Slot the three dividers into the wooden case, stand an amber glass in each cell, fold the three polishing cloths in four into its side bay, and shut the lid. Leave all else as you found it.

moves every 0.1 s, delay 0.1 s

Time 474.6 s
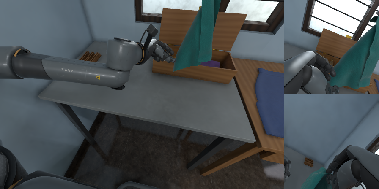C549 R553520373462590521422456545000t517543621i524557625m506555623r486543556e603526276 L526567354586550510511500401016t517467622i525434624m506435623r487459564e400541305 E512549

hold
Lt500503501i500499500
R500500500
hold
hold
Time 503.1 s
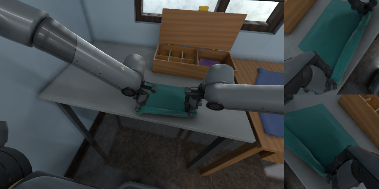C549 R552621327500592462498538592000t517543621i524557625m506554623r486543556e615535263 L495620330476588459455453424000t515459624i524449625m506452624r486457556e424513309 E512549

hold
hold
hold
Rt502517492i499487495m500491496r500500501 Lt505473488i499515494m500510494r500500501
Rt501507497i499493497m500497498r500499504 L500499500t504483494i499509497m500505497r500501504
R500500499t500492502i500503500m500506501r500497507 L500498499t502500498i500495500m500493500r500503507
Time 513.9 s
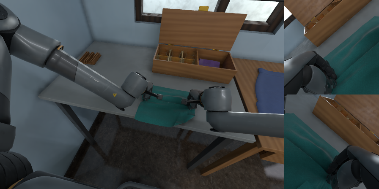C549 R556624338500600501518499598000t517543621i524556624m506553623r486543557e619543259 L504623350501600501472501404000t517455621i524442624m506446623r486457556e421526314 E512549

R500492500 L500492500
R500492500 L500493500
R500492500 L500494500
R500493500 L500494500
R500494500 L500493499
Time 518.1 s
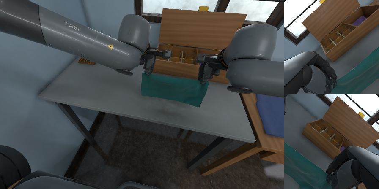C549 R556583339500600501518499598000t517543621i524556624m506553623r486543557e618526251 L505583352500600501472501404000t517455621i524442624m506446623r486457556e415507300 E512549

hold
hold
hold
R500501500
R500504501 L500504501
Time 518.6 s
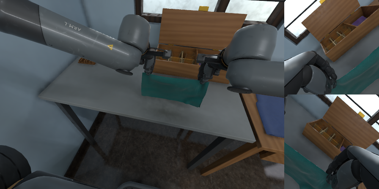C549 R556584339500600501518499598000t517543621i524556624m506553623r486543557e618526251 L505583352500600501472501404000t517455621i524442624m506446623r486457556e415507300 E512549

R500508501 L500508502
R501511502 L500511503
R501512503 L501512503e505502504
R501512505 L501512504
R501512505 L501511505
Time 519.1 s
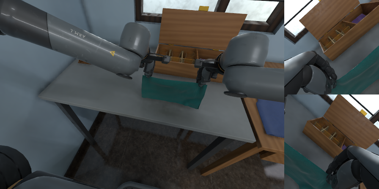C549 R557589341500600501518499598000t517543621i524556624m506553623r486543557e618528253 L505589353500600501472501404000t517455621i524442624m506446623r486457556e416508302 E512549

R502511507 L502512508
R502510509 L502511509
R502510511e498501507 L502509510
R502509511 L503509511
R503508511 L503509511
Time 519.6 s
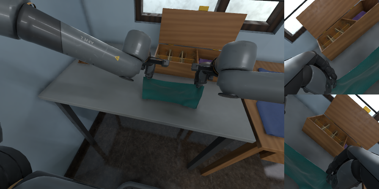C549 R558595346501600501518499598000t517543621i524556624m506553623r486543557e617530257 L506595359500600501472501404000t517455621i524442624m506446623r486457556e420511306 E512549

R503509511 L503508511
R503508512 L503508512
R503508511 L502508511
R502509511 L502508511e508503505
R502509511 L502508511
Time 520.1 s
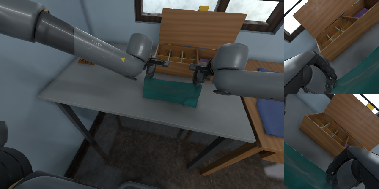C549 R560600352500600501518499598000t517543621i524556624m506553623r486543557e616532261 L508600365500600501472501404000t517455621i524442624m506446623r486457556e423514309 E512549

R503508511 L503509511
R503509511 L502510511
R502509511 L503509511
R503509510 L503509510
R503509510 L502509510
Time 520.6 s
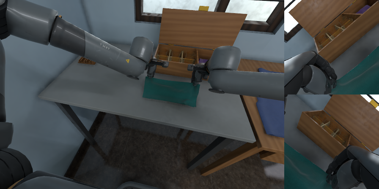C549 R561605359501600501518499598000t517543621i524556624m506553623r486543557e614535265 L510605371501600501472501404000t517455621i524442624m506446623r486457556e427518312 E512549

R503510510 L502510510501500500500
R502510510 L502510511
R502510510 L502510510
R503510511 L502510510
R502510510e496503507 L503509510e509505504
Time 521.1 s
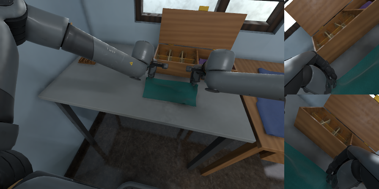C549 R562611364501600501518499598000t517543621i524556624m506553623r486543557e612539270 L511611377501600501472501404000t517455621i524442624m506446623r486457556e430522315 E512549

R502510509e496501506 L503510509
R502510509 L502510509
R502510510 L501511510
R502511510 L502510510
R502511509 L503511509
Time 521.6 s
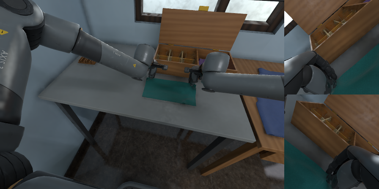C549 R564617370501600501518499598000t517543621i524556624m506553623r486543557e610541274 L512617382501600501472501404000t517455621i524442624m506446623r486457556e435526318 E512549

R502510508 L502510509
R502508508 L501509507
R502508507 L502507506
R501506505 L501506506
R501504504 L501505504
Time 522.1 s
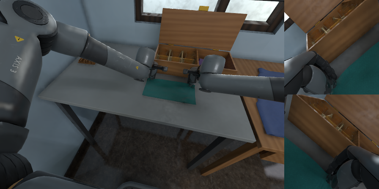C549 R565621374501600501518499598000t517543621i524556624m506553623r486543557e608544276 L513621387501600501472501404000t517455621i524442624m506446623r486457556e437530319 E512549

R501502502 L501502502
R500501500 L500500501
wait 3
Lt503482492
Rt502514495i499491497m500495498r500499502 Lt502488495i499509497m500505498r500501502
Rt500501500i500499499m500502500r500499505 Lt500501500i500502499m500499500r500501505
Rt499492502i500504500m500507501r500497508 Lt500511502i500498500m500495501r500502509
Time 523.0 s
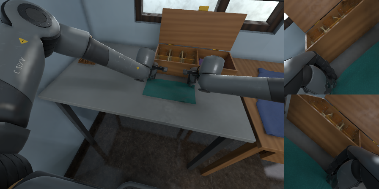C549 R565622375501600501518499598000t517543622i524556624m506553623r487542558e607545277 L513622387501600501472502404000t517455621i524442624m506446623r487458557e438531320 E512549

Rt499490502i500504500m500508501r500498507 Lt500512503i500497501m500494502r500501508
Rt499490502i500504501m500507502r500499505 Lt499511502m500495502
Rt500494501m500503501 Lt500507501i500497501m500496501r500500503
Rt500494500i501506500m500505500 Lt500506500i500495500m500494500
Rm500504500
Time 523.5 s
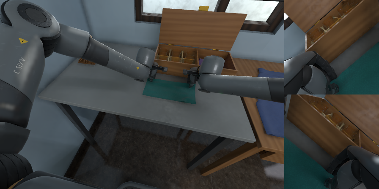C549 R565622375501600501518499598013t516532624i525561625m506562625r487540566e607545277 L513622387501600502472502404014t517468624i525439625m506439625r487459567e438531320 E512549

Lm500497500
Ri500501500
hold
Rt500498500i500501500m500501500 Lt500501500i500499500m500499500
hold
Lt500501500
Lt500501500
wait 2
R500492500 L498492499
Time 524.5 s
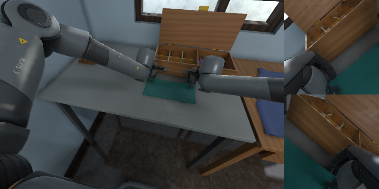C549 R565622375501600501518499598023t516527623i525567625m506566625r487540567e607545277 L513622387501600502472502404023t517473623i525434625m506434625r487459567e438531320 E512549

R499484499i500501500m500501500 L496483499t500501500i500499500m500499500e496486496
R497480498500497500500 L492478497500502500500
R496480497500493500500t501497500i500503500m500503500 L488479495499505500500t500502500i500498500m500498500
R496483496500489500500 L482480495499508500500
R494485495500486500500t500497500m500503500 L478481494499510500500t500502500i500498500m500498500
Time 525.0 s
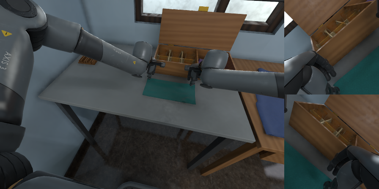C549 R563614374500600501511499599026t517525623i525568625m506568625r487540567e609540274 L509613386501600501467501406025t517474623i525432625m506432625r487459567e431524316 E512549

R493487494500485501500t500497500i500502500m500503500 L475483492499511500500
R492488493500484501500i500502500 L474483491499512501500t500502500i500498500m500498500
R493489494500485500500t500497500i500504500m500503500e501489495 L473485491499512501500t500502500e472492484
R492491495500485500500i500503500 L473486491499511500500e471496484
R491495495500485500500t500496500i500503500m500503500 L472488491499510500500e474495483
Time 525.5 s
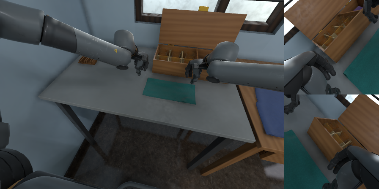C549 R560607371500600501482499598034t517522623i526572625m506572625r487540567e610535271 L494604381500600500447500415030t517476623i526430625m506430625r487459567e415518308 E512549

R490497495500485500500t500497500 L471489490500510500500e477494482
R490498496500485500500t500496500i500503500m500503500 L471491489500510500500
R490498496500485500500t500498500 L471491490500510500500
R489500496500485500500t500497500i500504500m500504500 L470492490499509501500
R489500497500485500500i500502500m500502500 L471492490499510501500
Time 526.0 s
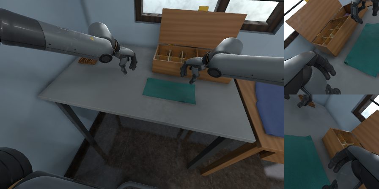C549 R554606368500600501454499589042t517517623i526576625m506576625r487540567e610534271 L478598376501600500432501427031t517477623i526430625m506430625r487459567e402517297 E512549

R490500497500485500500t500496500i500503500m500504500 L472492490500510500500
R490500497500485500500t500498500m500502500 L472493490500510500500
R489501497500484500500t500497500i500503500m500503500 L472493490499510501500
R489502498500484500500 L473493491499509501500
R489502499500484500500 L476494492500509500500
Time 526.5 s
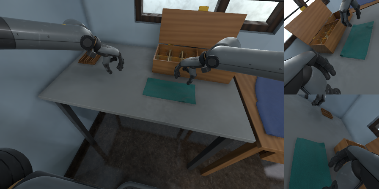C549 R548606366499600501430499571050t517514623i527580625m506580625r487540567e608538274 L463594370500600500420500440031t517477623i526430625m506430625r487459567e391521287 E512549

R489503499500484500500 L477496492500509500500
R490503500500484500500e492509511 L477496493499509500500
R489504500500484500500e491508511 L478496493499508500500
R489503500500484500500e490509512 L479497493500508500500
R490503500500484500500 L479497493500508500500
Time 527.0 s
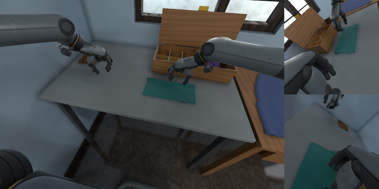C549 R542608366499600500411499546052t517513623i527581625m506581625r487540567e604543280 L450591366501600500411501454031t517477623i526430625m506430625r487459567e386524280 E512549

R491503501500486500500 L481496494500508501500
R492503501500488500500 L484496495500507501500
R494502500500491500500 L487498496499505500500
R495502499500494500500 L490499496499503500500
R497501499500497500500
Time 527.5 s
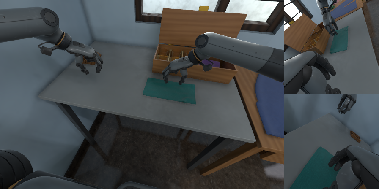C549 R537609366499600500403499525052t517513623i527581625m506581625r487540567e599547284 L441590363500600500406500466031t517477623i526430625m506430625r487459567e384525277 E512549

R499500500 L499499499
hold
hold
R499504501
R498508502
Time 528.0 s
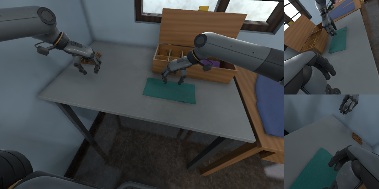C549 R536610366499600500403499523052t517513623i527581625m506581625r487540567e599548285 L440589362500600500406500466031t517477623i526430625m506430625r487459567e384525277 E512549

R498512502
R498513502
R498514502
R499515502
R499515501e496504503
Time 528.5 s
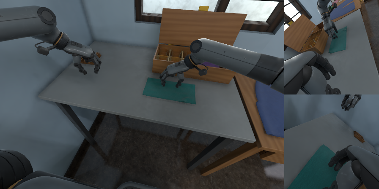C549 R535618368499600500403499523052t517513623i527581625m506581625r487540567e597552287 L440590362500600500406500466031t517477623i526430625m506430625r487459567e384525277 E512549

R498514501
R499513501
R500512500
R500509500
R500507500
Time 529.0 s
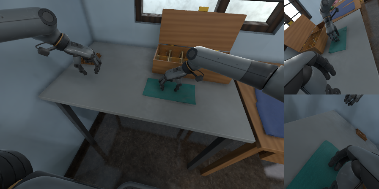C549 R535625368499600500403499523052t517513623i527581625m506581625r487540567e595555287 L440590362500600500406500466031t517477623i526430625m506430625r487459567e384525277 E512549

hold
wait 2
Rt500502500i500498500m500498500
Rt500506500
Rt501510500i500496500m500496499r500500497
Rt501513499i500495500m500495499
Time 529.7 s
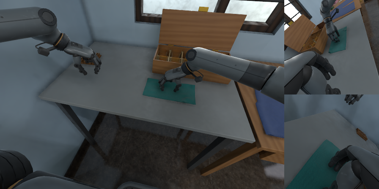C549 R535625368499600500403499523047t517515623i526579625m506579625r487540566e595555288 L440590363500600500406500466031t517477623i526430625m506430625r487459567e384525277 E512549

Rt501513499i500494500m500494499r500500497
R500504499t501511498i500494499m500494499r500500497
Ri500495499r500500497
Rt500502500m500497500r500500497
Rr500500497
